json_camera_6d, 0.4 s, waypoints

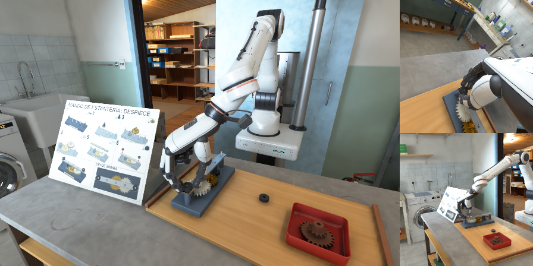R -33 136 562, 2 92 39, -99 6 -9, 25, tips 21 43 177, 34 89 178, 9 90 178, -14 57 94, -30 56 84. Base. Camera 1306, -2 -92 -38
{"arm": {"position": [-0.033, 0.136, 0.562], "rotation": [0.109, 0.382, -0.918, -0.994, 0.059, -0.093], "gripper": 0.025, "thumb": [0.021, 0.043, 0.177], "index": [0.034, 0.089, 0.178], "middle": [0.009, 0.090, 0.178], "ring": [-0.014, 0.057, 0.094], "little": [-0.030, 0.056, 0.084]}, "base": [0.000, 0.000, 0.000]}

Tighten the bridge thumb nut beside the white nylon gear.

{"arm": {"position": [-0.033, 0.137, 0.562], "rotation": [-0.008, 0.387, -0.922, -1.000, 0.015, 0.015], "gripper": 0.007, "thumb": [0.022, 0.052, 0.174], "index": [0.033, 0.084, 0.176], "middle": [0.009, 0.086, 0.176], "ring": [-0.014, 0.057, 0.088], "little": [-0.029, 0.057, 0.079]}, "base": [0.000, 0.000, 0.000]}
